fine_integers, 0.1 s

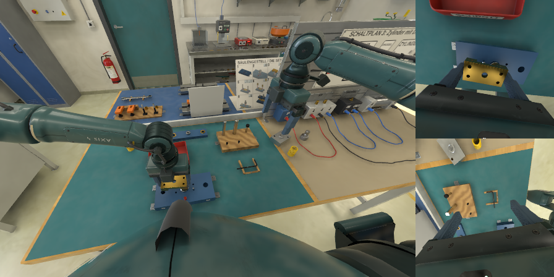R 443 -304 233, 1 0 -100, -100 -8 -1, 110. L 356 58 83, 0 0 -100, -9 -100 0, 86. Base. Head -10 45. Camera 110 -14 520, 70 -12 -71, -17 -99 0
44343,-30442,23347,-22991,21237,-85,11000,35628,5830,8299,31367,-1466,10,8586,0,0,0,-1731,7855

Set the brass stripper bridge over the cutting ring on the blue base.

44303,-30461,23283,-22990,21236,-76,11000,35163,3170,7399,31401,-97,11,7585,-6,14,0,-1724,7848
